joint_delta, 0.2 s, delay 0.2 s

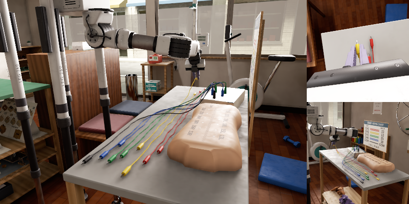R joints 2 82 -94 101 -105 57 7, 572 497 865, 0 52 -85, 100 7 5, 11. Torso joints 647. Base. Camera 847 -860 1130, -37 88 -30, 92 38 -3

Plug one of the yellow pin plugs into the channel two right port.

R421642478365663770330489 B500500500
